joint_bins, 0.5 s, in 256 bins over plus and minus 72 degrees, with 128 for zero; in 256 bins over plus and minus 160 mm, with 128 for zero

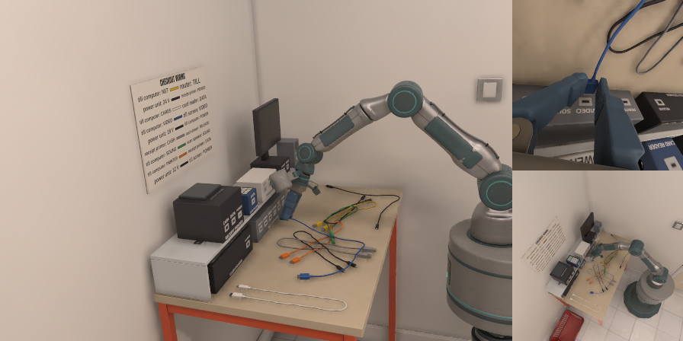R joints -8 40 87 25 35 -14, 721 153 874, 32 28 -90, -11 96 26, 18. Torso joints 79. Base. Camera 8 1621 1594, 46 -83 -31, -88 -46 -8

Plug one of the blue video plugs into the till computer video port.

129 133 119 129 131 126 1 128 128 128 128
